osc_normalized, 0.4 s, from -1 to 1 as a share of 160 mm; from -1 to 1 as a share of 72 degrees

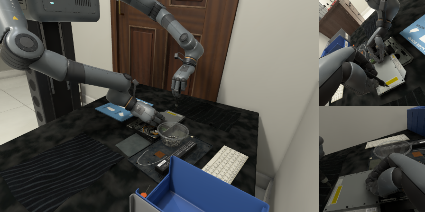R 470 158 533, 25 74 -63, 95 -32 1, 0, tips 17 42 123, 24 53 125, 6 44 71, -13 41 63. L 479 272 625, 4 -2 -100, -9 100 -2, 8, tips 16 -34 123, 24 -58 124, 6 -59 124, -14 -43 56. Base. Camera 883 -468 960, -50 74 -44, 81 59 7

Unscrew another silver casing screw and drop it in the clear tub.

[0.000, 0.000, 0.000, 0.000, 0.000, 0.000, 1.00, 0.000, 0.000, 0.000, 0.000, 0.000, 0.000, 0.000, 0.000, 0.000, 0.000, 0.000, 0.000, 0.000, 0.019, -0.008, -0.012, -0.003, -0.656, 1.00, 0.000, 0.000, 0.000, 0.000, 0.000, 0.000, 0.000, 0.000, 0.000, 0.000, 0.000, 0.000, 0.000, 0.000, 0.000]
